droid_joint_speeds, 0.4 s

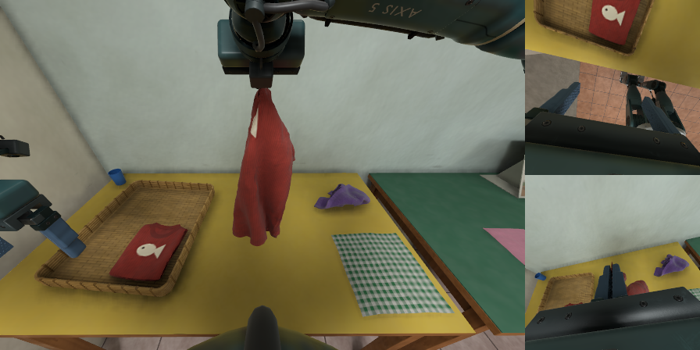R joints 125 16 -86 100 -112 92 -96, 500 2 552, 85 0 -53, 0 -100 0, 3. L joints 31 99 -8 132 112 -102 41, 274 356 350, 0 0 -100, 0 -100 0, 110. Torso joints 445. Base. Head 0 36. Camera 117 0 609, 81 0 -59, 0 -100 0

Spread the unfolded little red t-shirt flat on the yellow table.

[0.00, 0.00, 0.00, 0.00, 0.00, 0.00, 0.00, 1.00, 0.00, 0.00, 0.00, 0.00, 0.00, 0.00, 0.00, 0.00, 0.000, 0.000, 0.000, 0.000, 0.00, 0.00]
